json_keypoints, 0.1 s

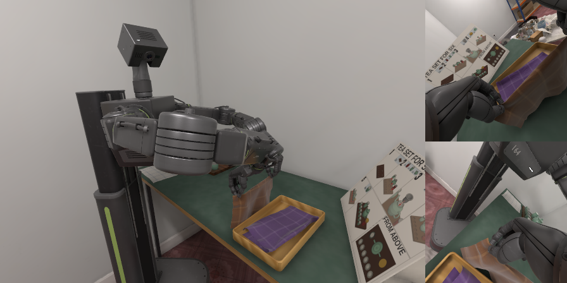R 387 -140 137, 1 0 -100, -72 70 0, 0, tips 16 36 102, 19 46 104, 5 34 103, -9 36 47, -18 35 43. L 523 0 136, 0 1 -100, -71 70 1, 0, tips 15 -34 103, 20 -45 104, 5 -37 105, -8 -36 47, -18 -35 43. Base. Camera 369 -721 483, -9 96 -27, 99 8 -6
{"right": {"points": [386.7, -140.8, 256.9, 394.5, -147.3, 136.9, 380.2, -133.3, 136.9], "thumb": [15.8, 35.7, 102.4], "index": [19.2, 46.1, 103.8], "middle": [4.5, 34.0, 103.3], "ring": [-8.8, 36.0, 46.8], "little": [-18.3, 34.9, 42.8]}, "left": {"points": [523.3, -1.0, 256.4, 515.8, 7.0, 136.5, 530.0, -7.0, 136.3], "thumb": [15.0, -33.8, 103.2], "index": [20.1, -44.6, 103.7], "middle": [4.8, -37.2, 104.5], "ring": [-8.3, -36.0, 47.0], "little": [-18.2, -35.1, 42.7]}, "base": [0.0, 0.0, 0.000]}

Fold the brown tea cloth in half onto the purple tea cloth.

{"right": {"points": [404.8, -158.1, 252.2, 412.8, -165.0, 132.2, 398.5, -151.0, 132.2], "thumb": [16.1, 57.6, 90.6], "index": [17.3, 35.6, 99.3], "middle": [3.0, 24.1, 96.1], "ring": [-8.5, 35.8, 46.8], "little": [-17.8, 34.2, 43.0]}, "left": {"points": [541.2, -18.5, 251.7, 534.2, -10.8, 131.8, 548.5, -24.8, 131.7], "thumb": [16.5, -58.5, 90.2], "index": [17.6, -35.3, 99.4], "middle": [3.1, -25.0, 96.3], "ring": [-8.6, -35.3, 46.6], "little": [-17.9, -35.1, 42.6]}}
